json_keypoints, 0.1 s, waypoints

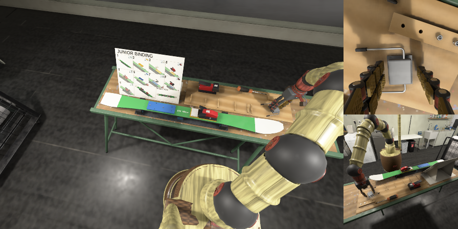R 614 -406 38, -1 1 -100, 29 -96 -1, 58. Base. Camera 43 194 871, 45 7 -89, 14 -99 0
{"arm": {"points": [615.2, -407.8, 158.3, 603.3, -368.8, 38.8, 625.7, -443.9, 37.8]}, "base": [0.0, 0.0, 0.000]}

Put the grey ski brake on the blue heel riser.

{"arm": {"points": [614.8, -406.6, 157.3, 603.9, -368.3, 37.5, 625.4, -443.6, 37.0]}, "base": [-0.5, 0.2, 0.000]}
